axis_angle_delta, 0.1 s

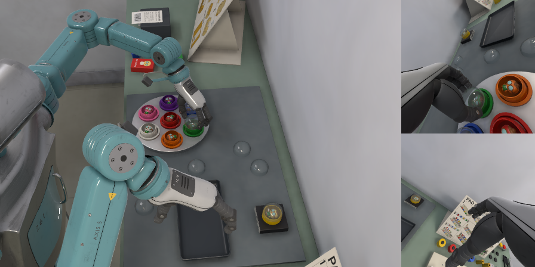R 541 -171 1231, 0 0 -100, 100 0 0, 96, tips 15 -12 123, 21 106 124, 4 106 125. L 494 356 913, 0 0 -100, -82 57 0, 45, tips 15 -16 124, 21 -76 125, 4 -77 125. Base. Camera 581 -563 1896, -5 66 -75, 100 6 0

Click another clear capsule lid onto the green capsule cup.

right position: 0.0 0.0 0.0
left position: 0.0 0.0 -0.5; rotation: -0.01 0.00 1.00 0.4; gripper: 3.0; thumb: 0.0 -0.6 -0.1; index: 0.0 0.4 -0.1; middle: 0.0 0.2 -0.1
base: 0.0 0.0 0.0
